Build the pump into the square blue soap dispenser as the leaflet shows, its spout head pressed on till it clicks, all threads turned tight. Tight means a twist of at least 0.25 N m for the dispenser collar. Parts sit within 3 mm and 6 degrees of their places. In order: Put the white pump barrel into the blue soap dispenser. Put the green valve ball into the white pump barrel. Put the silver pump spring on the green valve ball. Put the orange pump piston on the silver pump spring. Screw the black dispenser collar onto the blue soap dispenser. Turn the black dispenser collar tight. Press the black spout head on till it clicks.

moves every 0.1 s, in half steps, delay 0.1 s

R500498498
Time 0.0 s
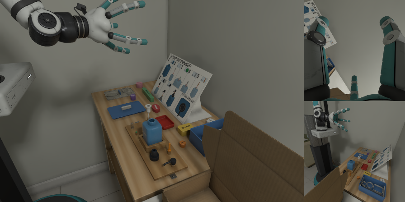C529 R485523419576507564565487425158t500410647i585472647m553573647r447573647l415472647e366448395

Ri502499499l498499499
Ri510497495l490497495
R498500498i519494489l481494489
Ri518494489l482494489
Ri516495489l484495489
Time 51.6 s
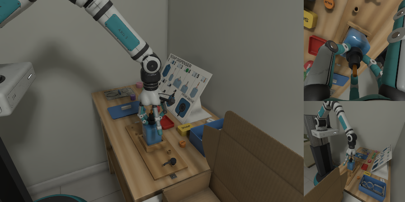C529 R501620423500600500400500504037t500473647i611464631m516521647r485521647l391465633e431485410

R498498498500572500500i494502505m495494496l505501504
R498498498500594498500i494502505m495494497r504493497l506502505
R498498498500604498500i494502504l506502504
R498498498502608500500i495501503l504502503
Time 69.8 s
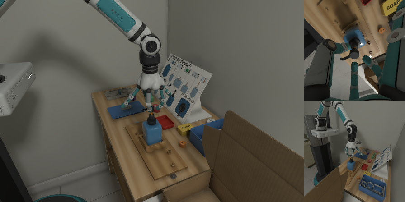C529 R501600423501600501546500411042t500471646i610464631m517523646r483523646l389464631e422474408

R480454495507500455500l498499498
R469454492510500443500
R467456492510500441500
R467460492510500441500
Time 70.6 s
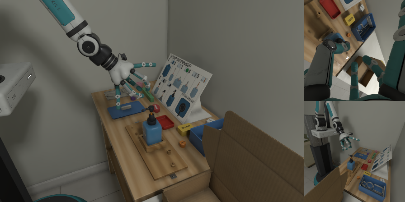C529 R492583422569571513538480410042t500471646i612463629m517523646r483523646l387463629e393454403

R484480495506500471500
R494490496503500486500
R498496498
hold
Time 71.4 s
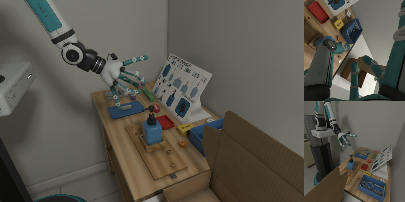C529 R489579421580557516534477409042t500471646i612463629m517523646r483523646l387463629e391453402

hold
hold
hold
hold
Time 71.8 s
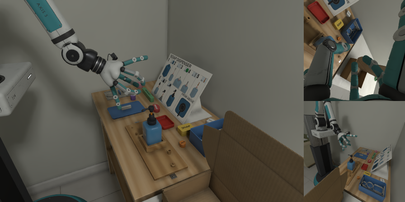C529 R489579421580557516534477409042t500471646i612463629m517523646r483523646l387463629e391454402

done
